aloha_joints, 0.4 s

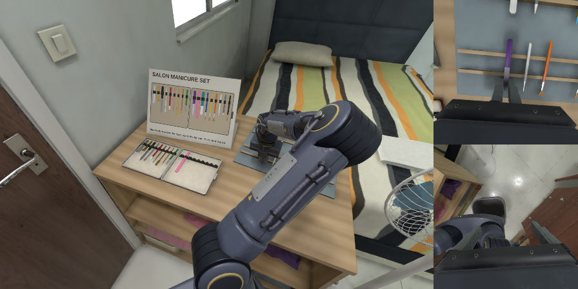R joints 24 -25 26 104 -9 98 -2, 241 -260 322, 0 0 -100, 0 -100 0, 110. L joints -10 47 -79 99 51 49 -40, 393 513 30, 13 10 -99, 65 -76 1, 10. Torso joints 442. Base. Head 67 44. Camera 3 76 660, 28 66 -70, 92 -39 0
[-0.181, 0.822, -1.372, 1.724, 0.883, 0.855, -0.706, 0.09, 0.427, -0.432, 0.459, 1.820, -0.164, 1.711, -0.028, 1.00, 0.442, 0.000, 0.000, 0.000, 1.174, 0.773]

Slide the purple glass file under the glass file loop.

[-0.211, 0.771, -1.422, 1.744, 0.837, 0.878, -0.713, 0.00, 0.427, -0.432, 0.459, 1.820, -0.164, 1.711, -0.028, 1.00, 0.442, 0.000, 0.000, 0.000, 1.173, 0.773]
